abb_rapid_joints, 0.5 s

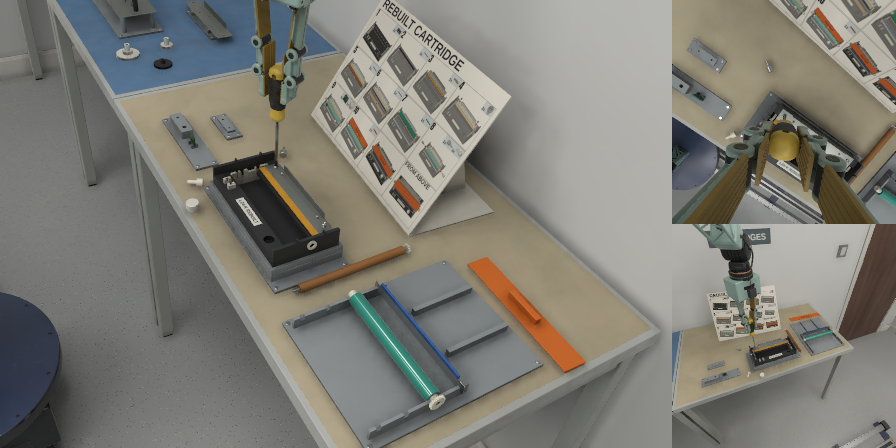R joints 26 25 103 0 53 -54, 671 -315 222, 0 0 -100, 47 -88 0, 30. Torso joints 15. Base. Camera 197 -1220 818, 43 62 -66, 86 -50 8
MoveAbsJ [26.1,24.7,102.5,-0.2,52.8,-54.3], vmax, fine, tool0;
g_MoveTo 30.4;
Set_torso [14.6];
Set_base [0.0,0.0,0.0];

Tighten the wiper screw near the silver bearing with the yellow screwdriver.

MoveAbsJ [26.1,25.1,102.5,-0.2,52.5,-6.7], vmax, fine, tool0;
g_MoveTo 21.3;
Set_base [0.0,0.1,0.0];
